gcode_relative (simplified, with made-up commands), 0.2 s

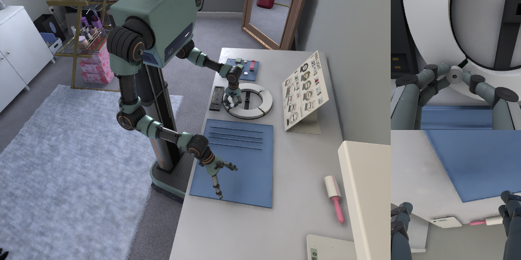R 470 -290 137, 55 0 -83, 0 100 0, 126, tips 0 -75 146, 12 74 147, -12 74 147. L 280 244 48, -2 2 -100, 98 21 -1, 15, tips 0 17 145, 12 -15 146, -12 -15 146. Base. Camera 653 -770 1121, -35 53 -77, 88 46 -8

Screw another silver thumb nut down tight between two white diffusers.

T2 G91 G1 X0.0 Y0.0 Z0.0 A0.0 B0.0 C0.5 S0.1
T2 M100 (thumb) 0.0 4.8 2.5
T2 M100 (index) 0.0 -3.2 1.6
T2 M100 (middle) 0.0 -3.5 2.0
